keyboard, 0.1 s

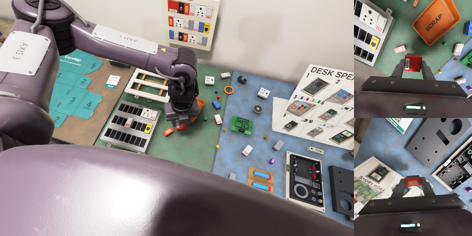R 671 604 176, 0 100 0, -89 0 -46, 44. L 14 592 286, 0 100 0, 98 -1 18, 44. Base. Camera 714, 0 89 46, 100 0 0

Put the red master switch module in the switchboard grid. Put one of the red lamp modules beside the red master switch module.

R> x10 L> a19 w8 q4 x9
